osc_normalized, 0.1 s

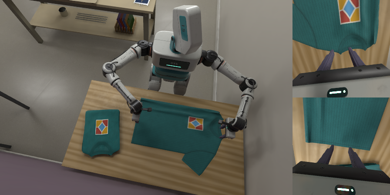R 502 -191 106, 0 0 -100, 100 0 0, 60. L 498 429 105, 0 0 -100, -100 -1 0, 60. Base. Camera 858 -58 1384, -38 -7 -92, -19 98 0

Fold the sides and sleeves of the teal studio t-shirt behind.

[0.066, 0.000, -0.022, 0.000, 0.000, 0.000, 0.06, 0.062, -0.002, -0.020, 0.000, 0.000, 0.000, 0.07, 0.000, 0.000, 0.000]
